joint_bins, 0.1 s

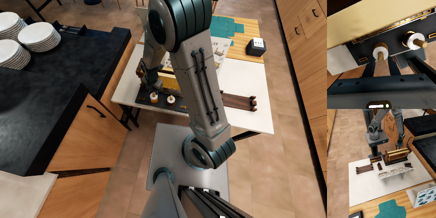R joints -44 34 -4 120 4 27 56, 387 279 938, 0 0 -100, -34 -94 0, 34. Torso joints 612. Base. Head 8 66. Camera -18 159 1600, 40 6 -91, 14 -99 0

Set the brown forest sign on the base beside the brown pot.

135 119 129 136 126 128 119 78 128 128 128 128 128 128
